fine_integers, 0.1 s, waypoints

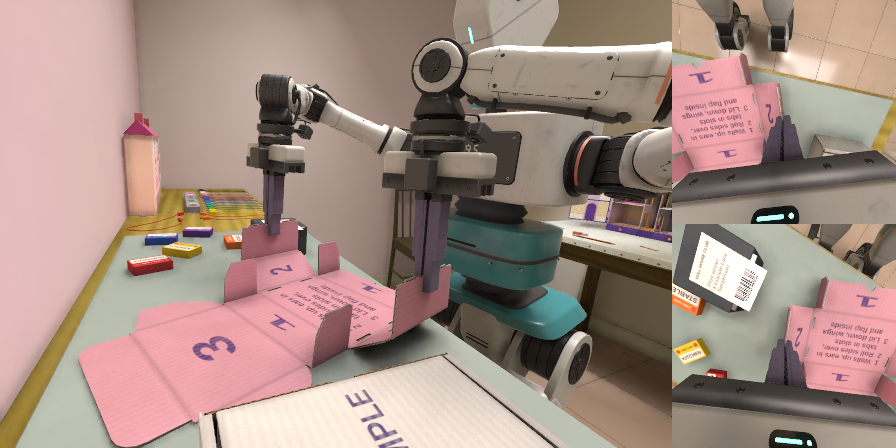R 483 -192 911, 0 -3 -100, -18 98 -3, 2. L 420 154 911, -1 3 -100, -18 98 3, 2. Base. Camera 767 433 1072, -56 -80 -21, -82 56 6
48312,-19188,91080,2826,-31277,477,199,41961,15361,91103,2818,-31221,-504,199,0,0,0

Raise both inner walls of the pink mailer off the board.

48299,-19218,91097,2832,-31293,517,4199,41968,15354,91173,2849,-31248,-509,4199,-4,-1,-2
